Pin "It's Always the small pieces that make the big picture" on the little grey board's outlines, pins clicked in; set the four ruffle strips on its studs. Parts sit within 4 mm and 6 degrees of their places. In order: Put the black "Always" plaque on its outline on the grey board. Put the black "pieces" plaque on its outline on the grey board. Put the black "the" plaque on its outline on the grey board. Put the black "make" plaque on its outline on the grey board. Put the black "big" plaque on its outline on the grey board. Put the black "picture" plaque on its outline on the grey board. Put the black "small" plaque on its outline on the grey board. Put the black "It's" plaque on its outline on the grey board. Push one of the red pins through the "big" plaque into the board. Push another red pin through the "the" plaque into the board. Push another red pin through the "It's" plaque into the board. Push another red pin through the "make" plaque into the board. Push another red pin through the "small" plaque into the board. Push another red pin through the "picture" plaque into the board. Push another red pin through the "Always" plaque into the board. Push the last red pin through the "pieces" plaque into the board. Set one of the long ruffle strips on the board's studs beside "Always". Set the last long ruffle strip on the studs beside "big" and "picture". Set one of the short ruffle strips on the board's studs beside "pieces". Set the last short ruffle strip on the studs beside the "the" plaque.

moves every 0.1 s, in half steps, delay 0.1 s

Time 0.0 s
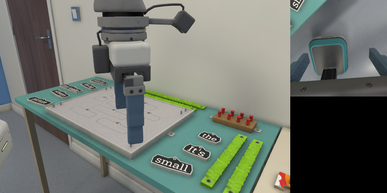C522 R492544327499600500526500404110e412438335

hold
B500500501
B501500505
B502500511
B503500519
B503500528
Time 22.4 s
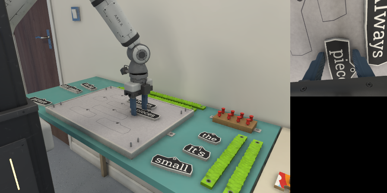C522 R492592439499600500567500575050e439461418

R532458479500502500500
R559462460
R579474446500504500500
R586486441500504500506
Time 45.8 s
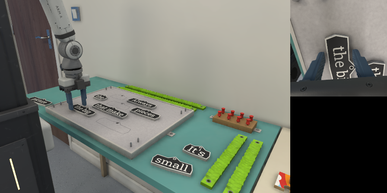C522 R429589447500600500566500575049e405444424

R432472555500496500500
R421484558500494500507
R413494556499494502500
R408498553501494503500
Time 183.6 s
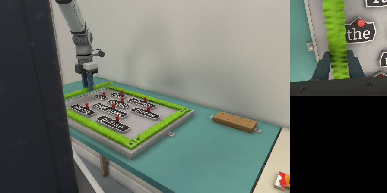C522 R432583480501600499577499436029e432463408

R481522517
R494514506
hold
R500498500
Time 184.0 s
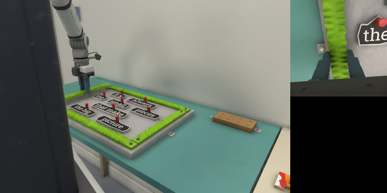C522 R428587483501600500577499436029e429468412

R500498500
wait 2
R500502500
R500506500500502500500
R500510500
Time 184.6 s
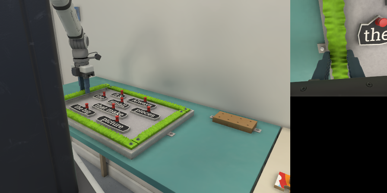C522 R428587483500600500577500436029e429468412

R500512500
R501512498
R501514498
R500514500
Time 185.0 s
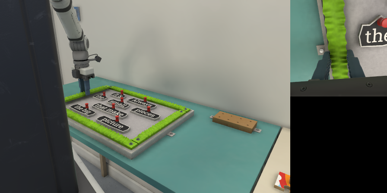C522 R428590483500600500576500435029e429469413

R500512500
R500508500
R500506500
hold
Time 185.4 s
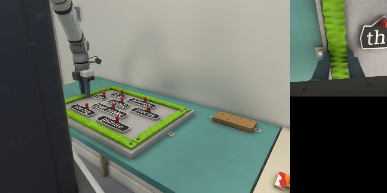C522 R428592483501600500576500435029e429470415

R500502500499500502500
hold
hold
R500502500499500502510
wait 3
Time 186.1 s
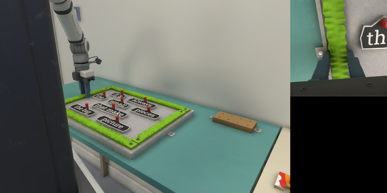C522 R428592483500600500576500435034e429470415

R500498500
R500480500
R500458500
R499428497
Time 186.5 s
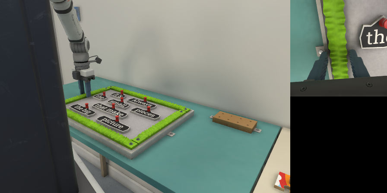C522 R428590483500600500576500435039e429470414

R499408493
R501396487
R501396478498500499521
R500404459
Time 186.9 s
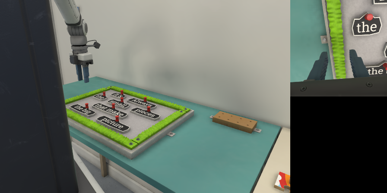C522 R428571481500600500576500435039e430461406

R500416440500500500500
R501442418
R502470404
R502492407
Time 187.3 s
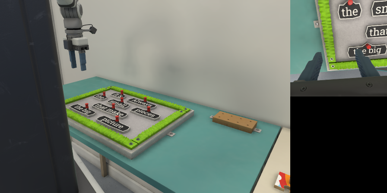C522 R428555467500600500576500435060e430449390

R501500418
R501504441
R500504463
R500504484
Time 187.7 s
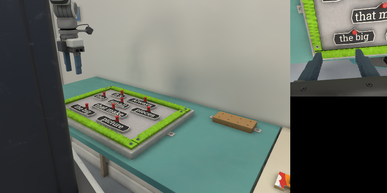C522 R429555452500600500576500435060e430442377

hold
hold
hold
hold
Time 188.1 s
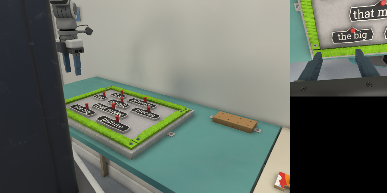C522 R429556451500600500576500435060e430442376

hold
hold
hold
hold
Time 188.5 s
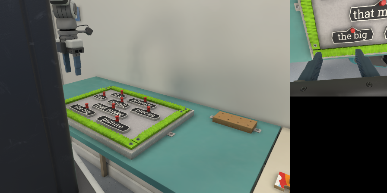C522 R429556451500600500576500435060e430442376

done
